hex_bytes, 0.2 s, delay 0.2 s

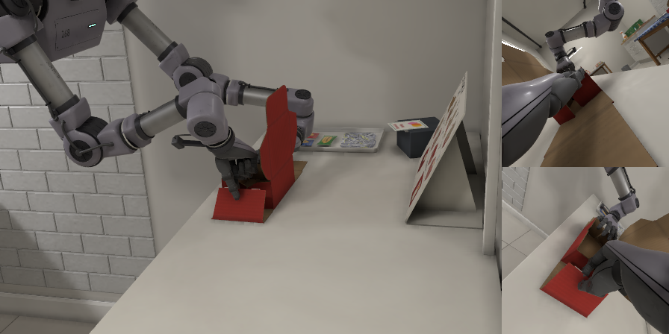R -73 534 1333, 12 99 -9, 34 5 94, 0, tips 14 39 125, 21 54 126, 5 45 62, -12 43 55, -28 40 51. L 6 595 1555, -21 80 -56, 37 59 72, 29, tips 52 -105 74, 30 -144 96, 5 -153 102, -20 -144 97, -45 -123 84. Base. Camera 588, -3 34 94, 100 8 0

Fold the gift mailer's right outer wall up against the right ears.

7DE84770375E80E82EFFF8088127F1800800800800800800800800800800800800800800800800800800BA780080080080380980C800800800800800800800800800800800800
